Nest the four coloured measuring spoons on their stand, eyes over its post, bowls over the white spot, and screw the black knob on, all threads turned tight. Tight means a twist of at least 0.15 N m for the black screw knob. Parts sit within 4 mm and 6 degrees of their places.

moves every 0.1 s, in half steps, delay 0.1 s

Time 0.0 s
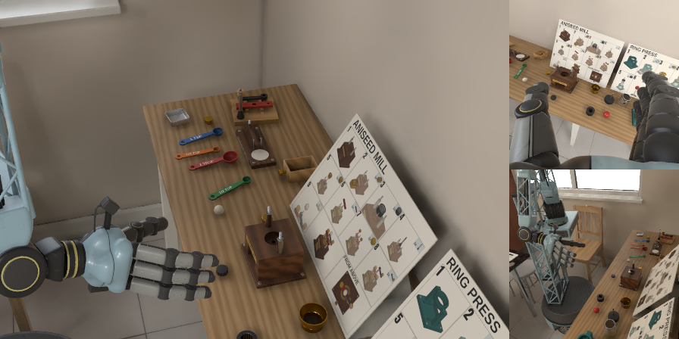C540 R469715455583533544551482416152t500408676i530590678m500590678r470590678e394589473

hold
Ri500503499r500503499
Ri500513494r500513494
Ri500520490r500520490
Ri500528482r500528482
Ri500522485r500522485
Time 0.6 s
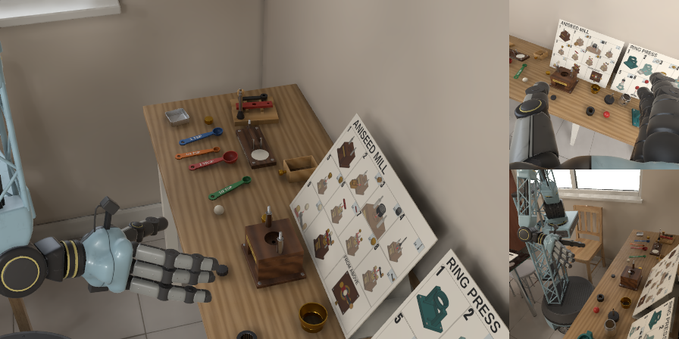C540 R469715455583533544551482416152t500408676i530605671m500590678r470605671e394589473

Ri500515489r500515489
Ri500507494r500507494
hold
Ri500501499r500501499
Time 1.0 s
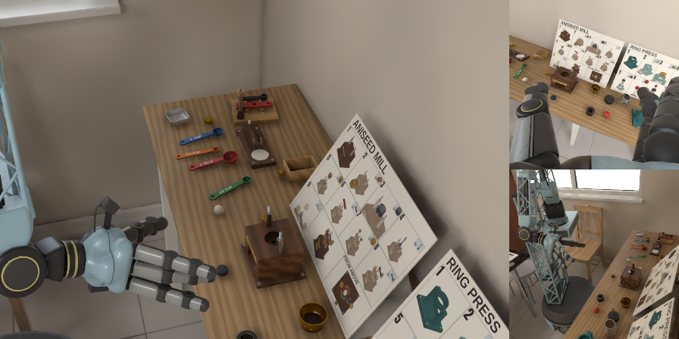C540 R469715455583533544551482416152t500407676i530623659m500590678r470623659e394589473

R500500510500498502500t500504500m500497500
R502500525497492504500t500507500m500493500
R503498547494486509500t500510500m500490500
R503498567494478513500t500511500m500489500
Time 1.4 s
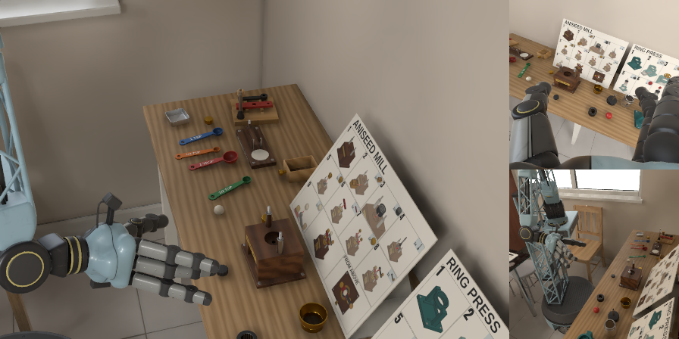C540 R469715458581535547555482418149t500413676i530622659m500585679r470622659e393588475

R506496592491470517500t500510499m500490499
R509496609489466520500t500508499m500490499
R507496619484462522500t500506499m500490499
R507496621483460520500t500506500m500489500
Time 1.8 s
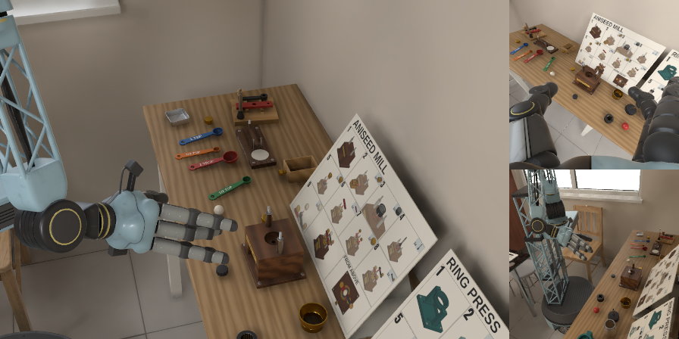C540 R470715480563549560574485434124t500424676i530623659m500571678r470623659e389584485

R507498619481458517500t500507500m500489500
R509498621479458517500t500508500m500488500
R509496621477458515500t500508500m500488500
R507496623476456512500t500509500m500488500
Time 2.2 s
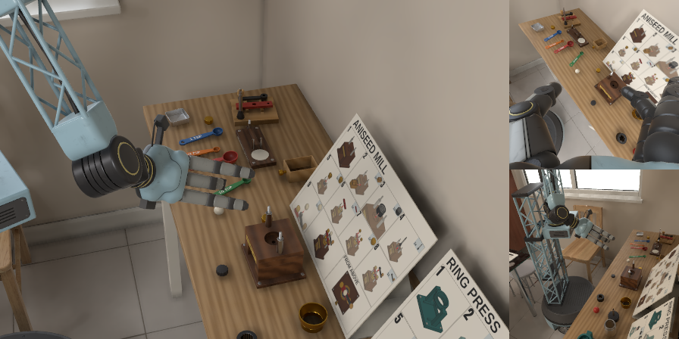C540 R470715506536565567592488462103t500431676i530623659m500558678r470623659e384580497

R507504619474456510500t500509500m500488498
R508518615474456508500t500509500m500488492
R509538611477458504500t500509500m500489488
R508560603477460502500t500509500m500490485
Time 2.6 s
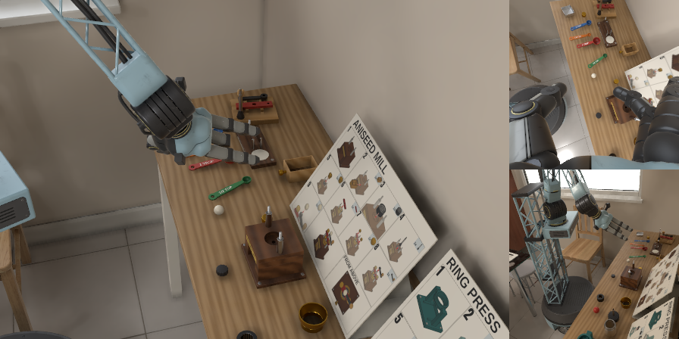C540 R471718532509580560600491497078t500440676i530623659m500542673r470623659e385580506

R507570598478460499500t500509500m500490490
R505574596476460496500t500510496m500490494
R505574598477460494500t500511491m500491498
R505574598477458492500t500511486
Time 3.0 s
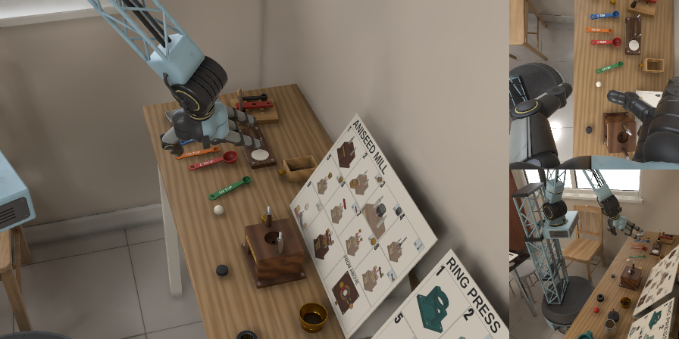C540 R472734553493589545596492529055t500451674i530623659m500530661r470623659e398585515

R503566598478456488500t500511485
R503556598478454484500t500510489
R501548597479450482500t500509494e527528569
R501550597479448478500t500507498
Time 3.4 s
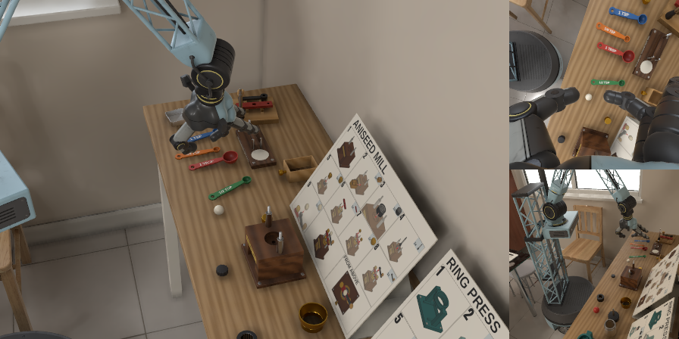C540 R472748575489596527579492561037t500465658i530623659m500526660r470623659e410592530

R503554596482444475500t500506501
R501558597484440471500t500498503i500501499m500494498r500501499e513530581
R500562591489436468500t500503501i500503497m500499500r500503497e508530578
R499566581494434463500t500502500
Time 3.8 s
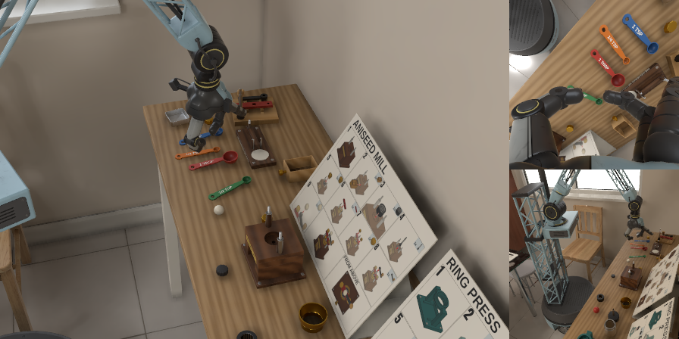C540 R473760596500599511543490590030t500470659i530622659m500523659r470622659e414599547

R497566568500434464500
R498560552503440466500
R499552532506450473500m500501500
R499540516507462479500
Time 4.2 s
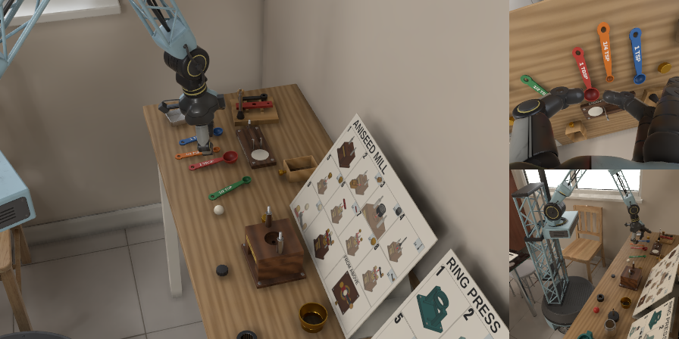C540 R473774610518597515495485599028t500472658i530622659m500524660r470622659e416606561

R499528506506472485500
R500518498506482491500
R500510498503492494500
R500504498
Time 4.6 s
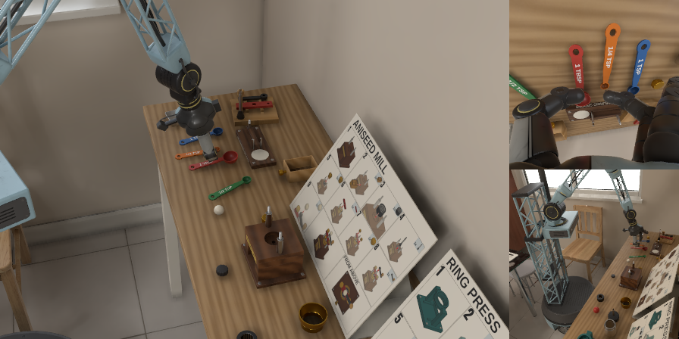C540 R473780612524594523475483595029t500472658i530622659m500525660r470622659e420610562

R500500500500498500500
hold
hold
hold
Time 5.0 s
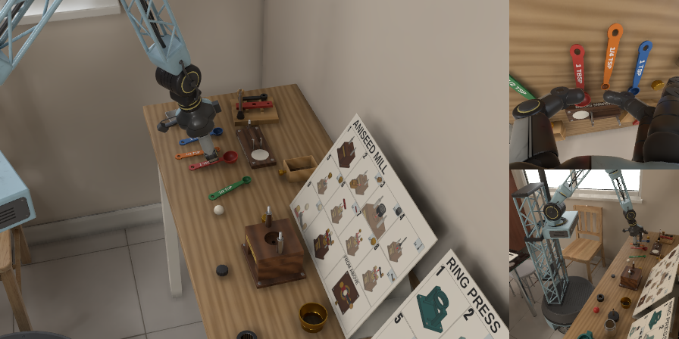C540 R473780612524594524473483595029t500472658i530622659m500525660r470622659e420610562

R501508482
R503516466
R503518470
R500514486
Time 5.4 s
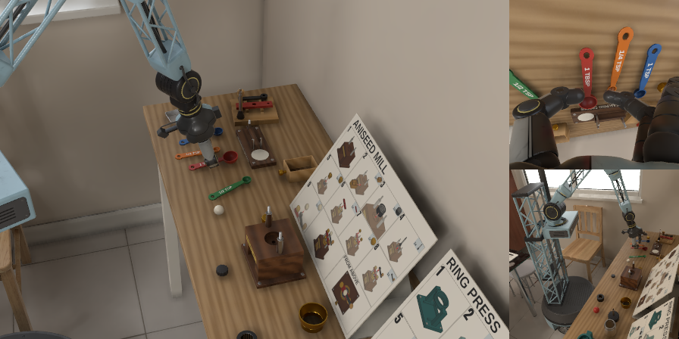C540 R473782607524594524474483595029t500472658i530622659m500525660r470622659e422611560

R499510496
R500504498
hold
hold
R500510500t500502500i500502498m500498500r500502498
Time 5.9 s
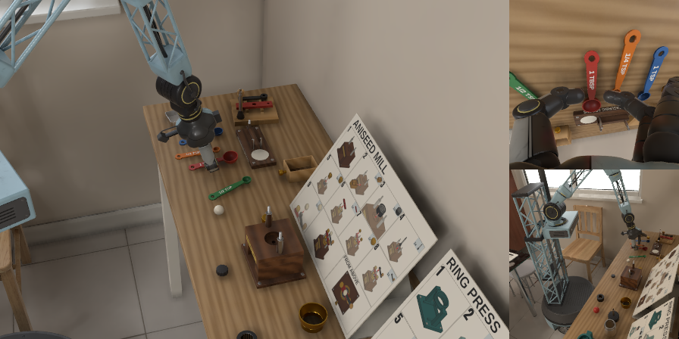C540 R473784606524594524473483595029t500472658i530622659m500525660r470622659e424612560

R502520498t500505500m500495500
R502520500
R500512500t500504500m500495500
Rt500503500m500495500
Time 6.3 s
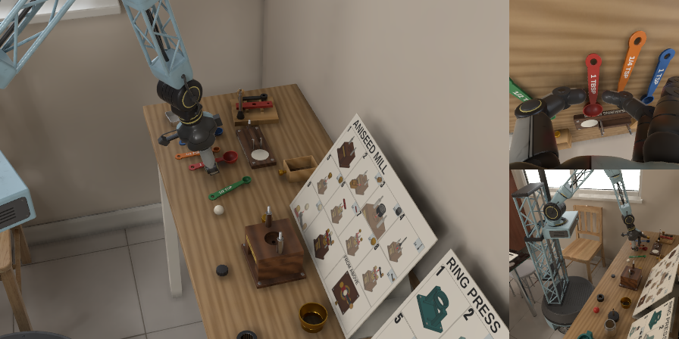C540 R473787606524594523474483595022t500476658i530622660m500521660r470622660e426614562

Rt500503500m500495500
Rt500503499m500495500
Rt500504499m500495500
Rt500504500m500495500
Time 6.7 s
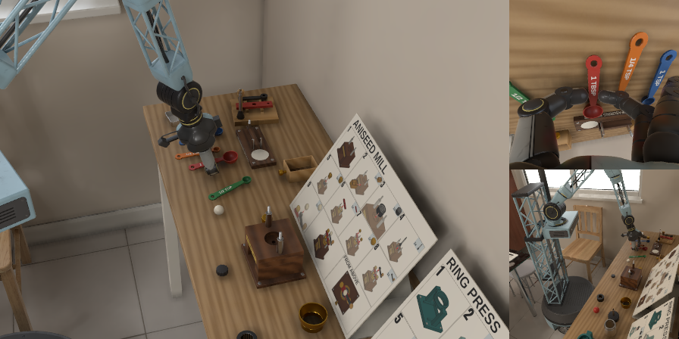C540 R473788606524594524474483595014t500479658i530621660m500516660r470621660e426615562

Rt500504500m500495500
Rt500499500m500499500
R502498502t500502498i500501499m500494496r500501499
R504492503500504500500t500506496i500498502m500489493r500498502
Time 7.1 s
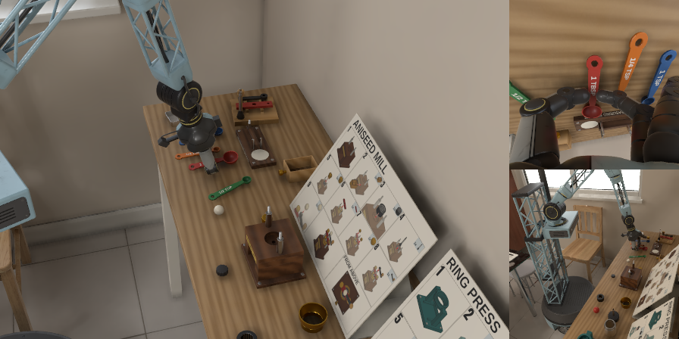C540 R473788606524594524473483595009t500481659i530621660m500513661r470621660e426615562

R505482505500510500500t500509495i500494505m500486492r500494505
R513468510498520502500i500492506m500487492r500492506
R522460516495532503500t500510494i500491506m500485492r500491506
R529456523493544503500i500493505r500493505
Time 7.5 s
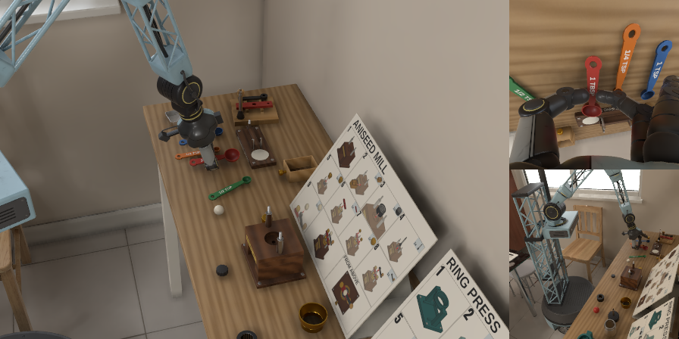C540 R475784607525595521481483597009t500480659i530616664m500512660r470616664e422612564

R532456525493552505500t500511494i500492505r500492505e439494563
R538454530493560507500i500492505r500492505e448502559
R548452532493568507500
R551454537492574509500i500495503r500495503
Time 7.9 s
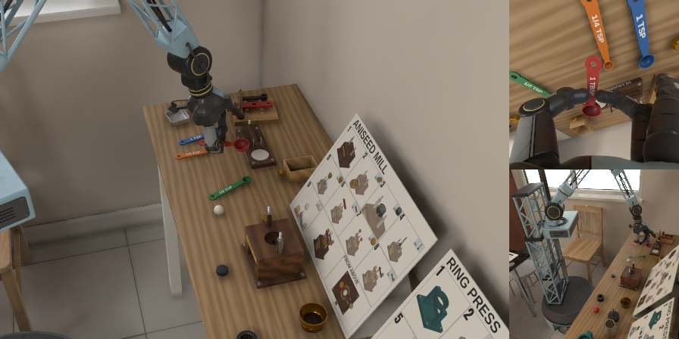C540 R482774612526596507519487597008t500480659i530606671m500512660r470606671e410610575

R553458539494576511500i500496502r500496502
R555468537496576512500
R555476535498576512500
R549490534498570510500i500497501r500497501
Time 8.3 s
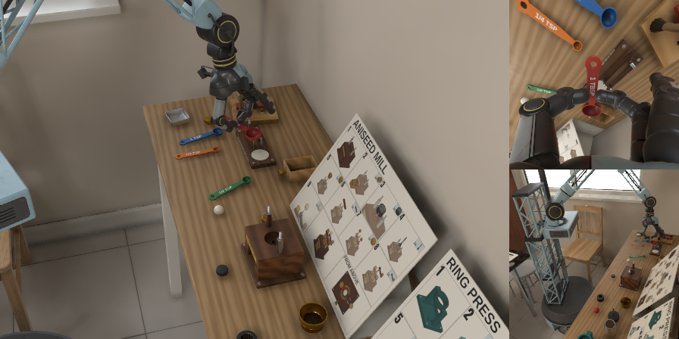C540 R493765620517598491570494572008t500481659i530601674m500512660r470600674e406618588

R542506527501562508500
R531522519503546507500i500497501r500497501
R522532512501530504500i500496501r500496501
R511532506502516502500
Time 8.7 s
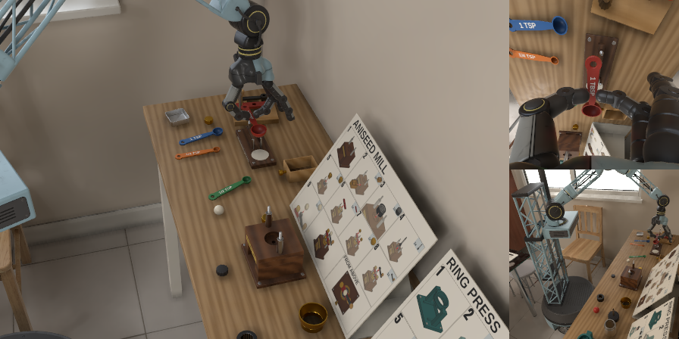C540 R501766627504599486594500533008t500481659i530597675m500512660r470597675e413631595

R504524503
R502512500
hold
R500502500
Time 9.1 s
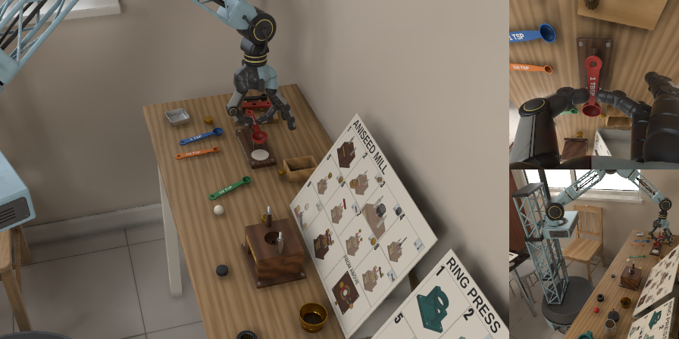C540 R503771627502599486597501526008t500481659i530594676m500512660r470594676e416636596

hold
hold
R500502498493498503500
R503506496489496508500
